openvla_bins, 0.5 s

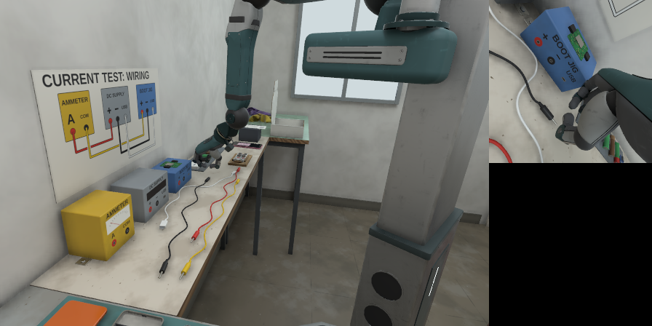R -131 20 1039, 3 81 58, -98 -9 18, 3, tips 18 33 104, 19 59 105, 6 43 72. Base. Camera 412, 4 -94 -33

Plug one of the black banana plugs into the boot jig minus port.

126 129 130 130 127 129 29 128 128 128 128 130 128 128 127 128 128 128 128
